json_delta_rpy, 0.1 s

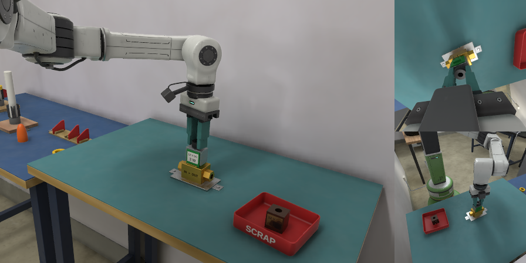R 859 55 112, 0 0 -100, -20 -98 0, 26. Camera 183 -419 460, 76 54 -36, 59 -81 5

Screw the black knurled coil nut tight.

{"arm": {"rotation": {"roll": 0.0, "pitch": 0.0, "yaw": -10.9}, "grip": 0.19}}
